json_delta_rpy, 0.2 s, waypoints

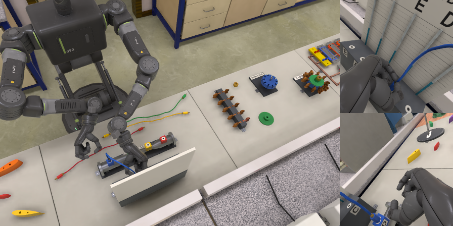R 595 -146 109, 88 10 -47, 11 -99 0, 13, tips 17 27 107, 17 67 108, 6 43 74, -10 40 66, -22 39 59. L 766 -34 128, 69 -53 -49, -60 -80 2, 0, tips 19 -36 107, 19 -55 107, 6 -43 73, -10 -41 65, -21 -39 59. Base. Camera 1047 -113 1120, -41 31 -86, 50 86 7

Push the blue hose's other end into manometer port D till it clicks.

{"right": {"position": {"x": 0.7, "y": 0.0, "z": -0.7}, "rotation": {"roll": 0.0, "pitch": 0.1, "yaw": 0.0}, "thumb": {"thumb_x": 0.0, "thumb_y": 0.1, "thumb_z": 0.0}, "index": {"index_x": -0.1, "index_y": 0.1, "index_z": -0.1}, "middle": {"middle_x": 0.0, "middle_y": 0.0, "middle_z": -0.5}, "ring": {"ring_x": 0.0, "ring_y": -0.5, "ring_z": -0.3}, "little": {"little_x": 0.3, "little_y": -0.3, "little_z": -0.3}}, "left": {"position": {"x": -1.0, "y": -0.3, "z": -15.6}, "rotation": {"roll": 0.1, "pitch": 0.5, "yaw": 0.1}, "thumb": {"thumb_x": -1.1, "thumb_y": -0.7, "thumb_z": 0.0}, "index": {"index_x": -0.1, "index_y": 0.9, "index_z": 0.0}, "middle": {"middle_x": -0.2, "middle_y": -0.1, "middle_z": 0.3}, "ring": {"ring_x": 0.0, "ring_y": 0.0, "ring_z": 0.1}, "little": {"little_x": 0.1, "little_y": 0.0, "little_z": 0.5}}}
